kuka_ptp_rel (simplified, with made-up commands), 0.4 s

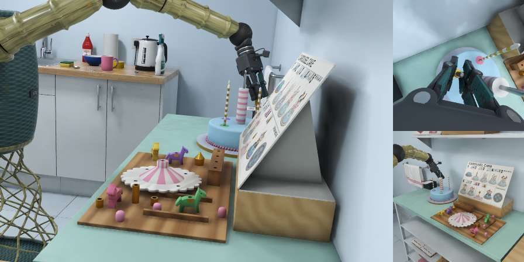R joints 124 -12 24 51 -46 -66 84, 1010 35 1026, 36 -35 -87, -70 -71 0, 15. Torso joints 533. Base. Camera 852 -1409 1244, -4 97 -25, 100 6 8

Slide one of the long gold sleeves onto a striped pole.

PTP_REL {A1 -1.95, A2 -0.34, A3 -1.21, A4 2.22, A5 -1.03, A6 3.52, A7 2.62}
GRIP(0.0)
